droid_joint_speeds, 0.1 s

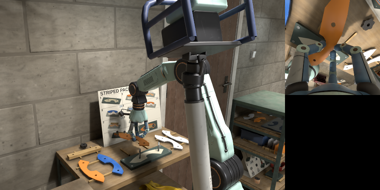R joints 9 8 101 2 61 81, 434 -69 938, -1 0 -100, -2 -100 0, 19, tips 0 -27 147, 11 8 143, -9 7 143. Torso joints 140. Base. Camera -340 767 1480, 64 -72 -27, -74 -67 2

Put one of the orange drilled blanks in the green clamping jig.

[-0.04, -0.06, 0.08, -0.04, -0.05, -1.79, 0.97, 0.000, 0.000, 0.000, 0.013, -0.014, 0.009, -0.010, 0.005, 0.015, 0.000, 0.000, 0.000, 0.00]
